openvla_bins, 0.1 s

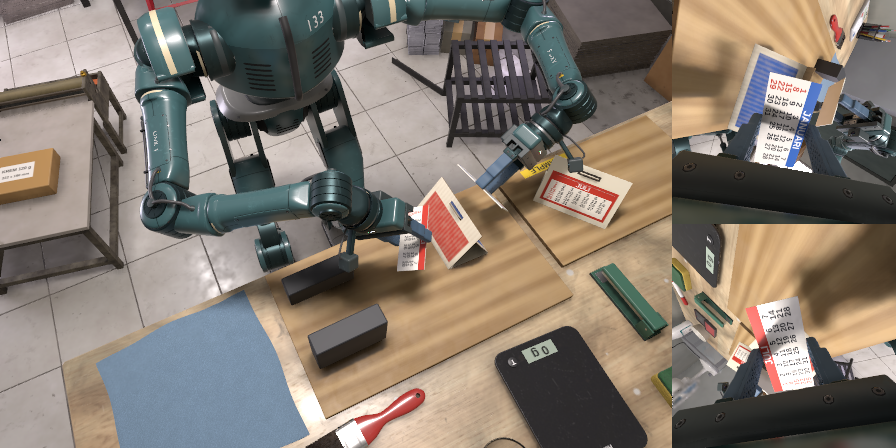R 132 24 885, 67 32 67, -73 13 67, 56. L 289 -75 948, -67 69 27, -47 -11 -88, 55. Base. Camera 908, -5 -52 -85

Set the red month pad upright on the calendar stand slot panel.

131 125 133 124 129 114 125 127 133 133 124 128 133 125 128 128 128
